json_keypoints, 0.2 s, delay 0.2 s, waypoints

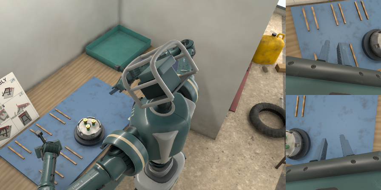R 451 -234 998, 53 25 -81, 30 -95 -9, 34. L 457 263 997, 59 -30 -75, -44 -90 1, 21. Base. Camera -285 737 2233, 34 -61 -72, -82 -56 9
{"right": {"points": [386.4, -263.5, 1094.7, 442.5, -208.4, 1000.2, 458.6, -259.4, 995.3]}, "left": {"points": [386.5, 298.8, 1087.2, 447.9, 245.0, 996.9, 465.8, 281.4, 996.6]}, "base": [0.0, 0.0, 0.000]}

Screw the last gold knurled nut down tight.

{"right": {"points": [385.0, -295.8, 1090.6, 445.3, -239.3, 999.6, 467.6, -288.3, 999.8]}, "left": {"points": [386.9, 299.2, 1088.1, 448.2, 245.1, 998.0, 466.4, 281.4, 997.7]}, "base": [-0.4, -0.2, 0.000]}
